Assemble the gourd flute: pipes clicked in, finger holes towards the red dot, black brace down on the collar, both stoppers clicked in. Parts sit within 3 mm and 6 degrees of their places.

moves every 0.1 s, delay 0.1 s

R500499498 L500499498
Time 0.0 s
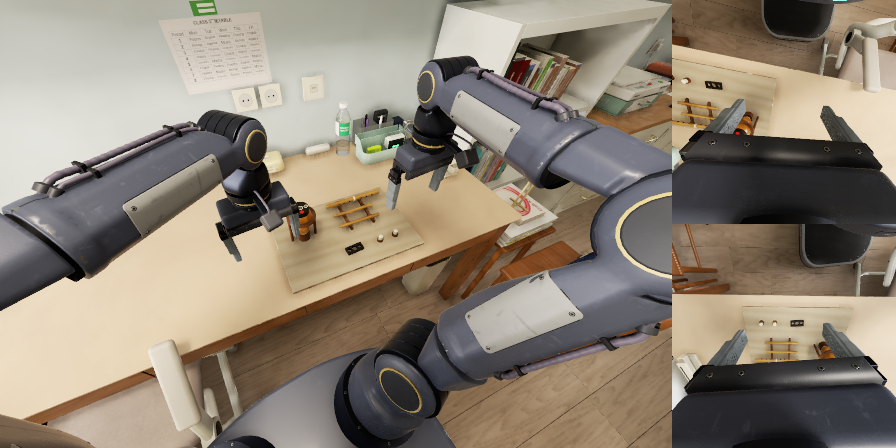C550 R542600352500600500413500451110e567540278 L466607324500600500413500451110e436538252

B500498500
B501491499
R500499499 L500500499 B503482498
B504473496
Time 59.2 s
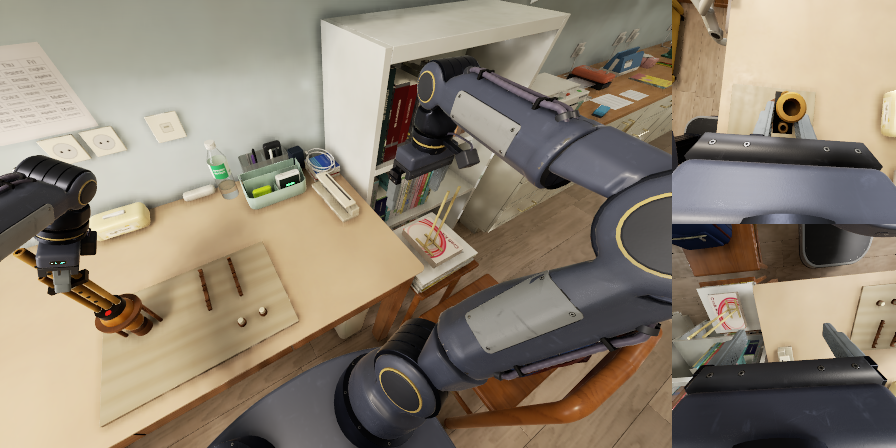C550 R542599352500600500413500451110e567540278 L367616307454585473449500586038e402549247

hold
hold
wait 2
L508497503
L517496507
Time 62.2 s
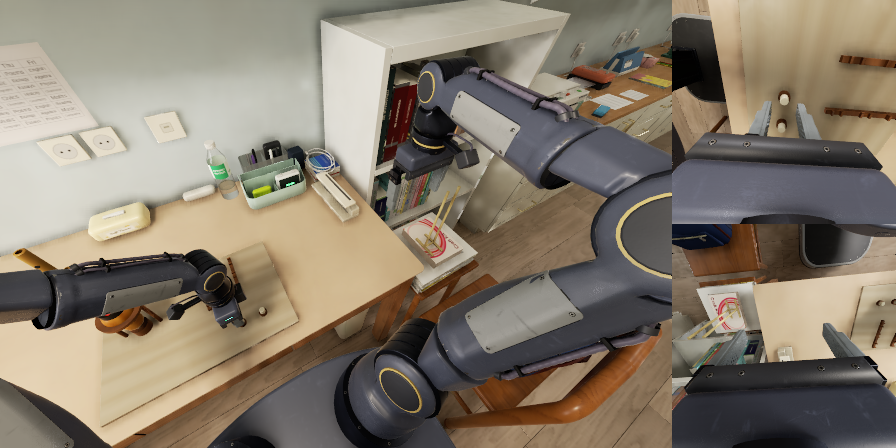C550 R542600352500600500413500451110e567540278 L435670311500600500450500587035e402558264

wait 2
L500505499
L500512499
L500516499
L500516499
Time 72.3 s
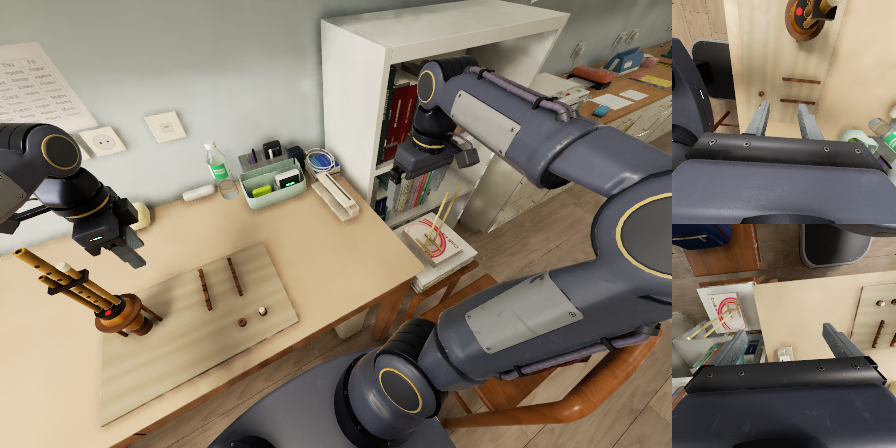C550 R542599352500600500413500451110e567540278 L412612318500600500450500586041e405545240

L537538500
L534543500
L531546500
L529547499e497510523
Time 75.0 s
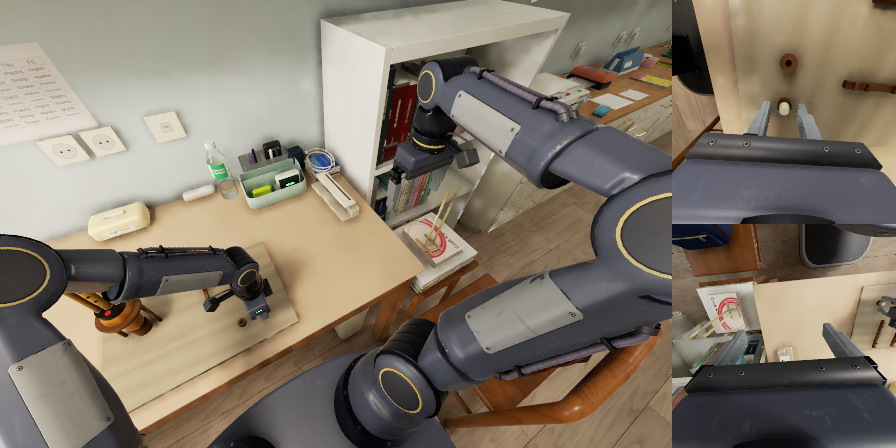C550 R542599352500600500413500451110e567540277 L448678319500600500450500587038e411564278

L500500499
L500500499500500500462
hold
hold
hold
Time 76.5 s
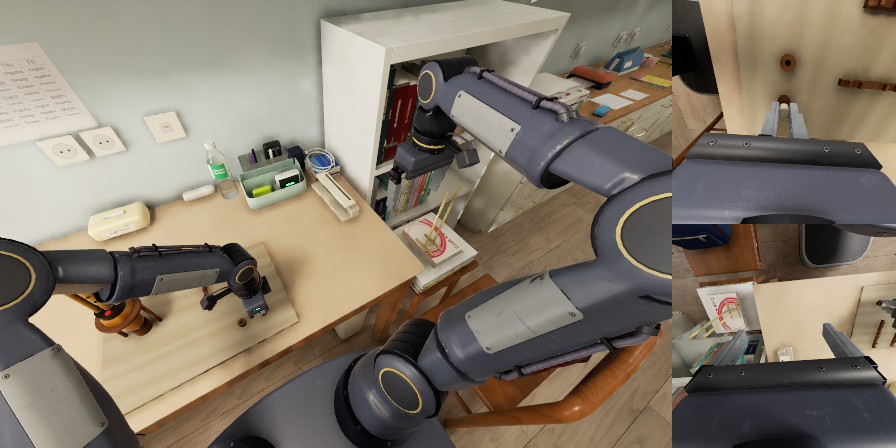C550 R542599352500600500413500451110e567540277 L447668318500600500450500587014e410560273

L482455488
L473457483
L467460480
L465462479
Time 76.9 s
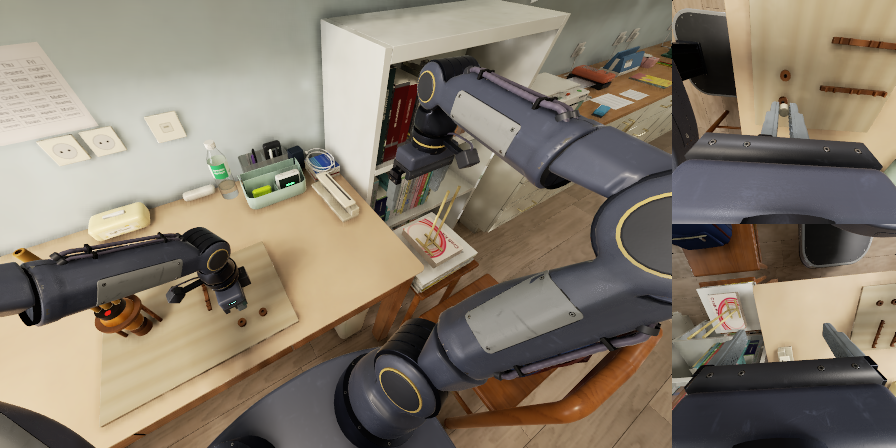C550 R542599352500600500413500451110e567540278 L435650311500600500450500587014e406550254

L465463479
L465463479
L465462478
L465463478
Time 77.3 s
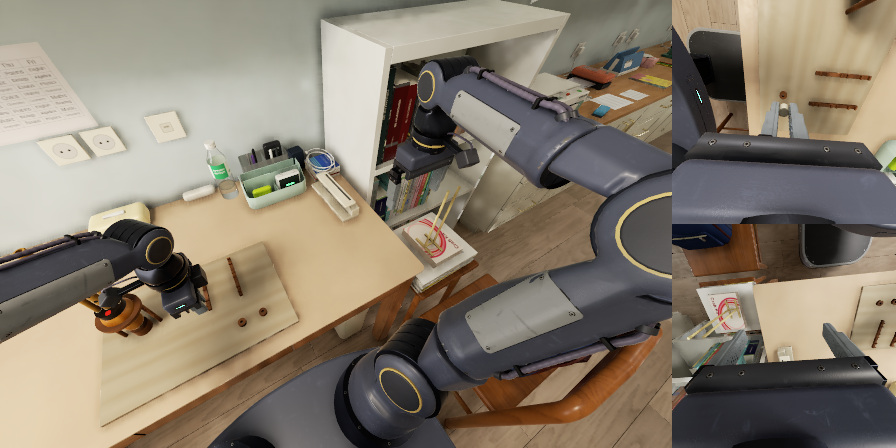C550 R542599352500600500413500451110e567540278 L422636303501600500450500587014e406544234

L464462479
L464463479
L462463480
L461466482
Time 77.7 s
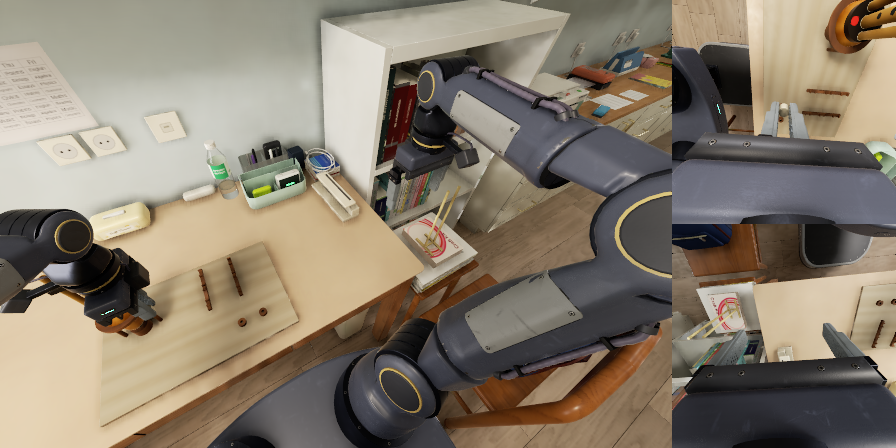C550 R542599352500600500413500451110e567540278 L406619294501600500450500587014e412540219

L459469485
L456470487500499500500
L452473489
L451477493
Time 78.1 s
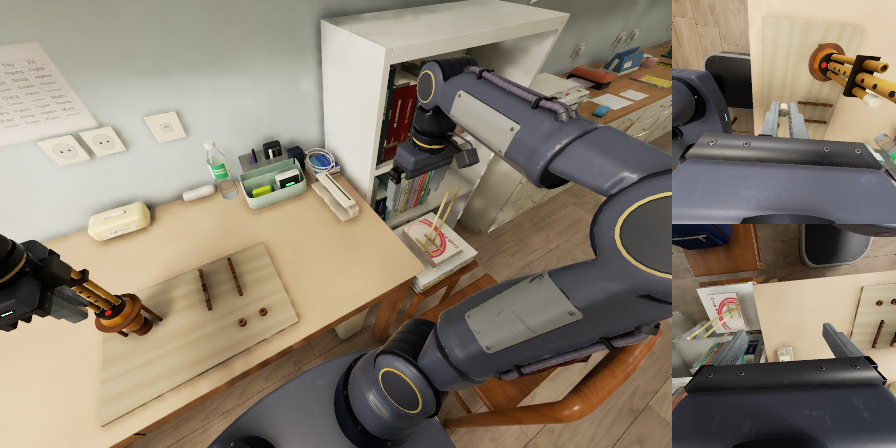C550 R542599352500600500413500451110e567540278 L387607289501600501450500586014e414539215

L449479499
L451482507
L460488522e469516528
L471495535
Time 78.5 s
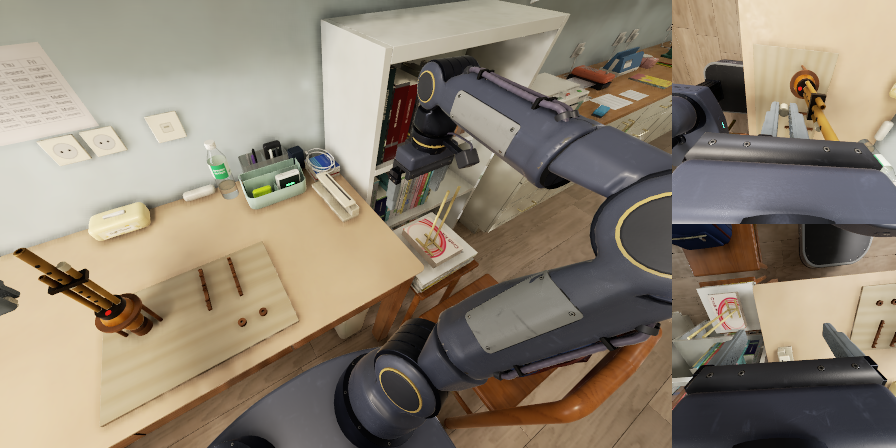C550 R542599352500600500413500451110e567540278 L367599293501600500450500586014e404544224

L486501536
L497504531
L504504517
L505504506
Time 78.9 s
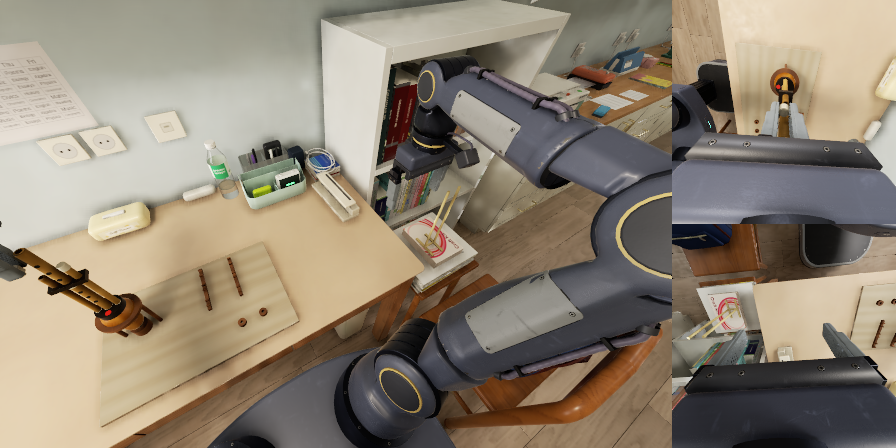C550 R542599352500600500413500451110e567540277 L364600305501600500450501586014e398549235

hold
L502501499
hold
hold
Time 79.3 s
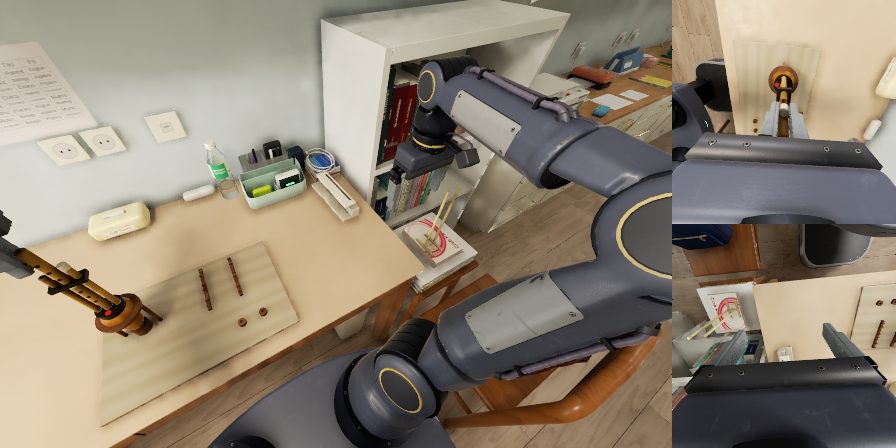C550 R542599352500600500413500451110e567540278 L364601305501600500450500586014e398549235

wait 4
L500500499
L501502499500500501500
L501504499
L500504500
L500504499
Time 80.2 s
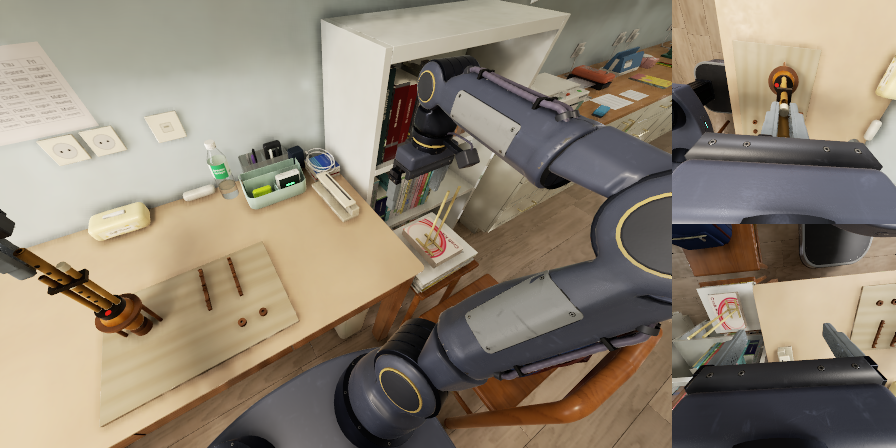C550 R542599352500600500413500451110e567540278 L364603305500600500450500586014e398549234

L501505499
L501504499
L500504499
L500504499
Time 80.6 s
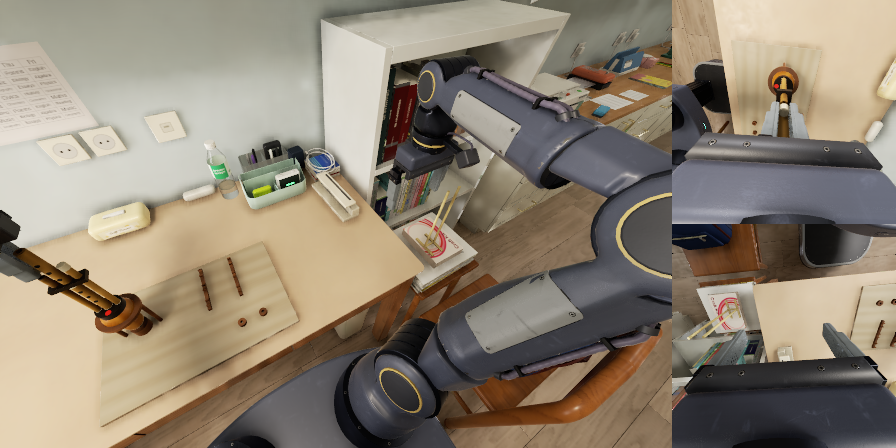C550 R542599352500600500413500451110e567540278 L365604305500600500450500586014e398549234

L501505499
L501505499
L500504499
L500504499
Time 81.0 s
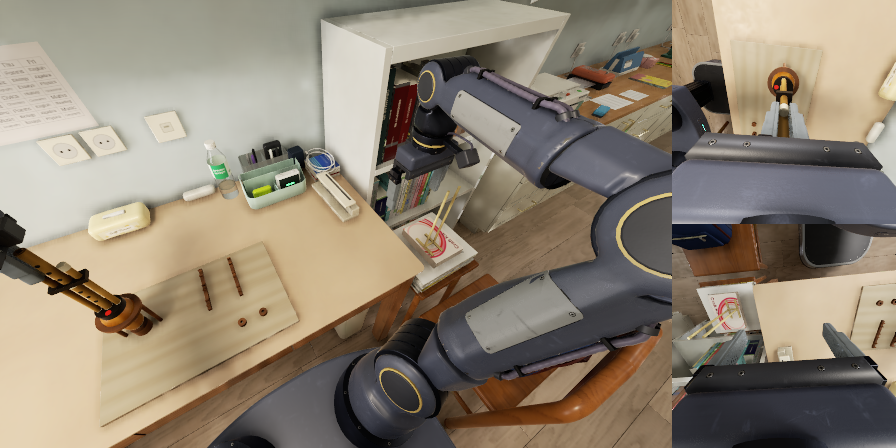C550 R542599352500600500413500451110e567540278 L365607305500600500450500586014e397549234

L500499499
hold
hold
L501499499
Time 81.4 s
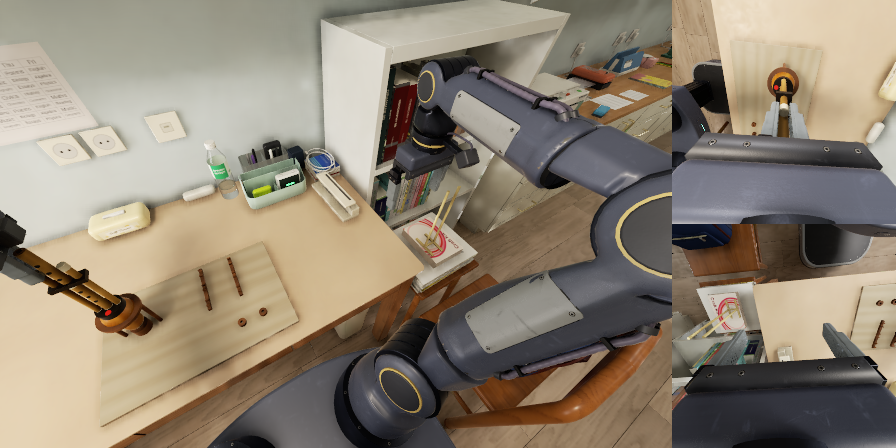C550 R542599352500600500413500451110e567540278 L364607305500600500450500586014e397549234

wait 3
L500502499
L500504499
L500507499
L500509499
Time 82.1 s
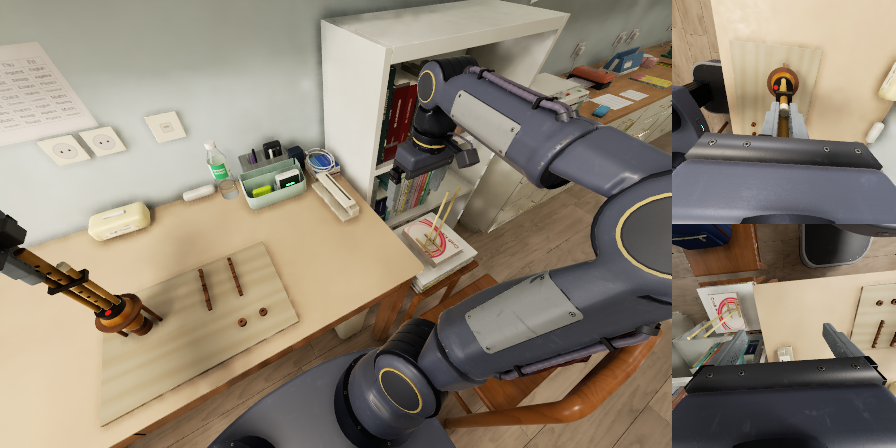C550 R542599352500600500413500451110e567540278 L364607306500600501450499586014e397549234

L500511499
L501512499
L500513499
L500513499
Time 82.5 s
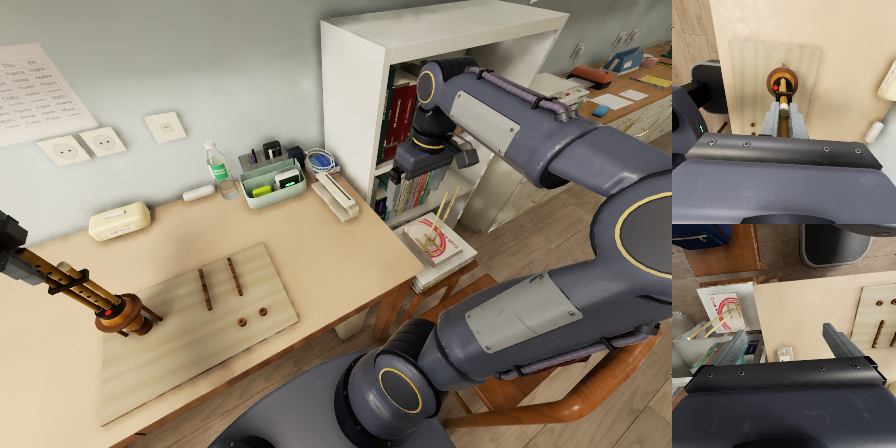C550 R542600352500600500413500451110e567540278 L364607306499600501449499586014e397549234

hold
hold
L500507499
L500501499499500499527
L500500499
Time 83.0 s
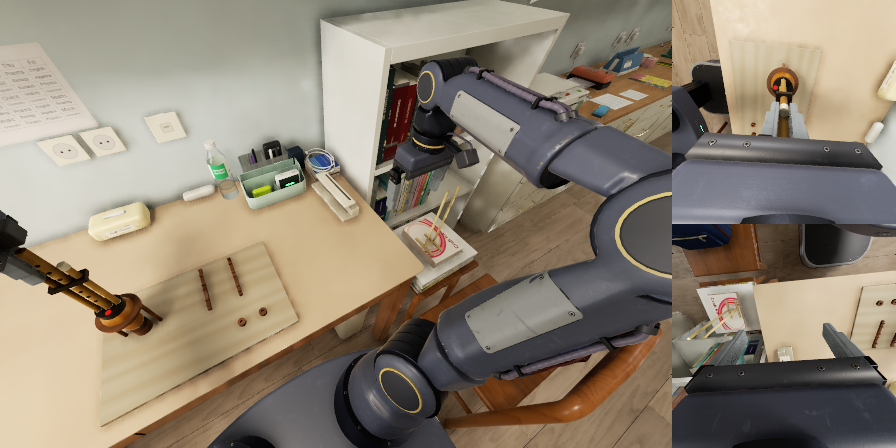C550 R542599352500600500413500451110e567540278 L364607306500600500449499586014e397549234

hold
hold
hold
hold
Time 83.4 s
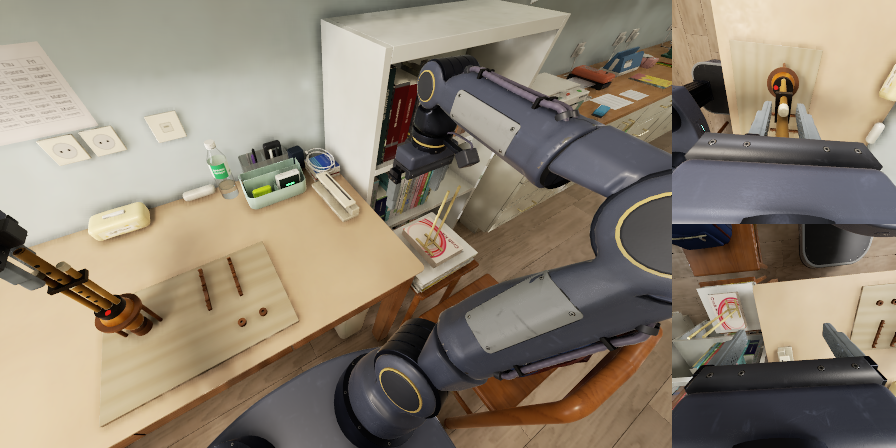C550 R542599352500600500413500451110e567540278 L364607305500600500449500586041e397549234

hold
hold
L495494496
L488488491500500500504
L482482483
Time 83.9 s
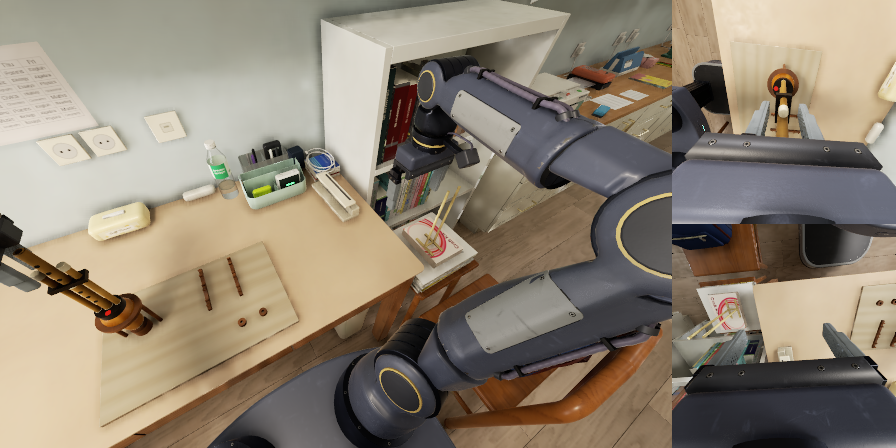C550 R542599352500600500413500451110e567540278 L362605304500600500449500586041e397549234

L479478475500500500514
L479477467
L480478460500500500522
L483480460
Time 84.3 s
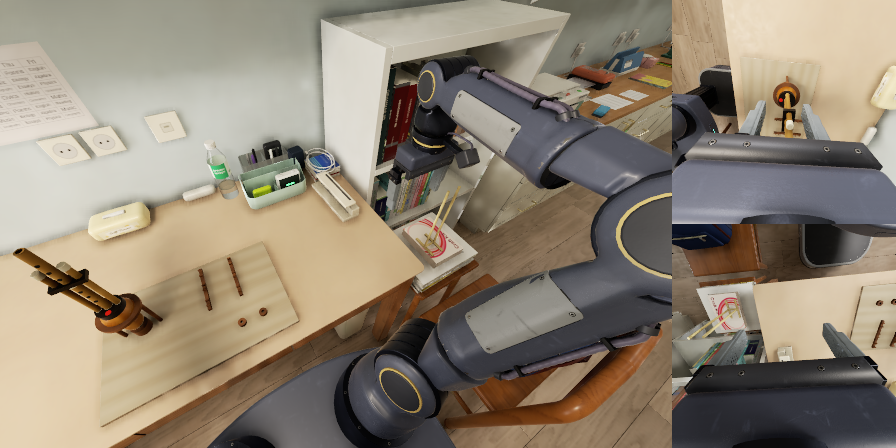C550 R542599352500600500413500451110e567540278 L353596291500600500449500586063e399547228

L486482465500500500503
L490487475
L494492484
L497496491
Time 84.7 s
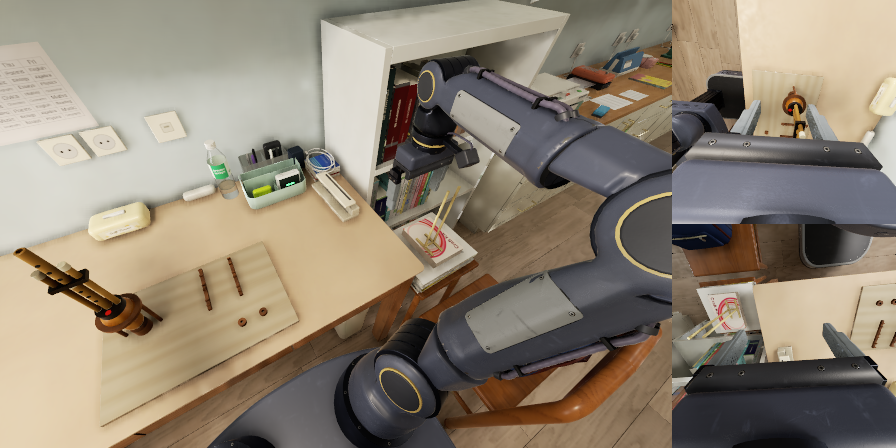C550 R542599352500600500413500451110e567540278 L348590279500600501450500586066e401546223

hold
hold
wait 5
L502499499
hold
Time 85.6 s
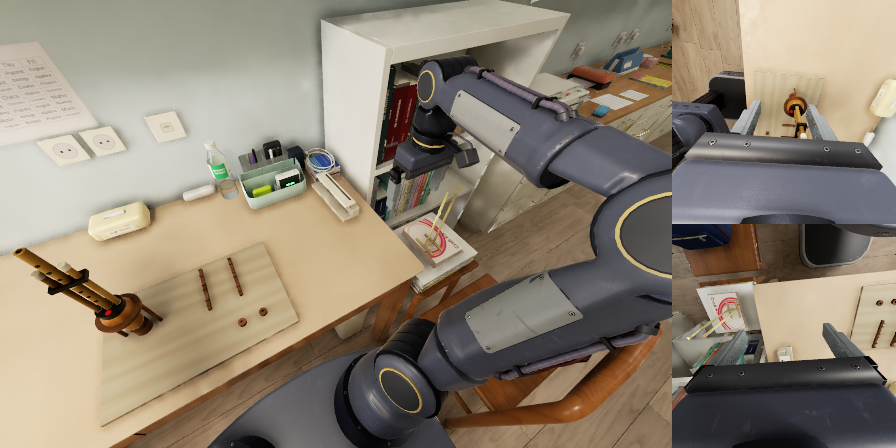C550 R542599352500600500413500451110e567540278 L348590279500600500449500586066e401546223

L501499499
hold
hold
hold
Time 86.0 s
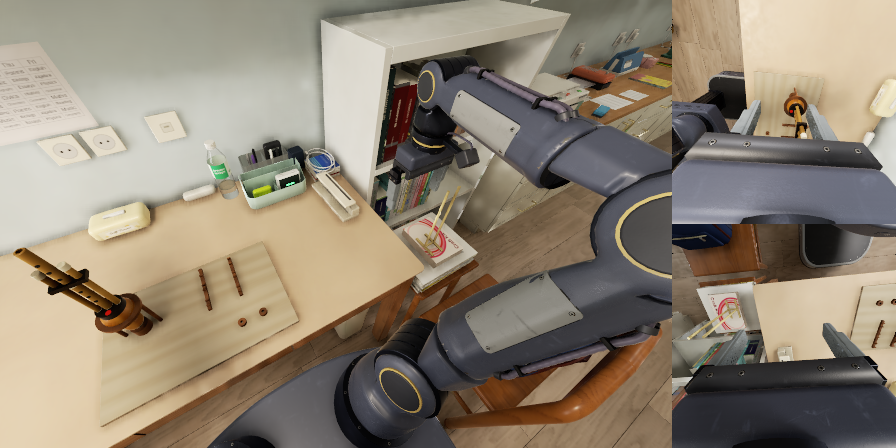C550 R542599352500600500413500451110e567540278 L348590279500600500450500586066e401546223

hold
hold
hold
hold
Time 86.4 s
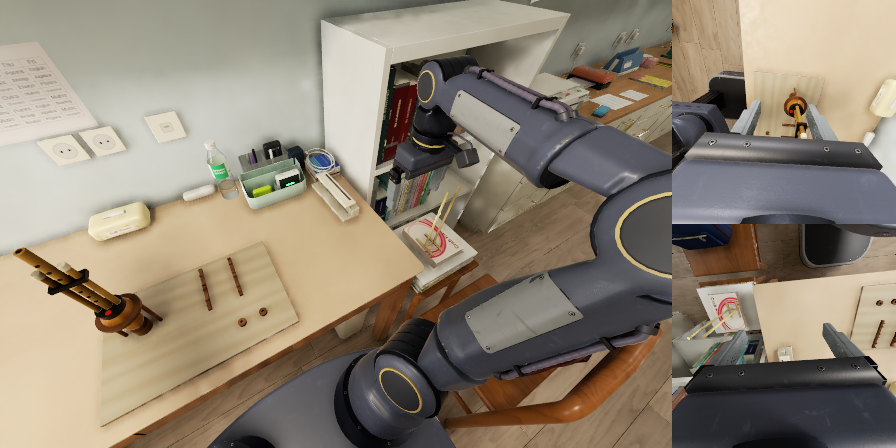C550 R542599352500600500413500451110e567540278 L348590279500600500449500586066e401546223

done
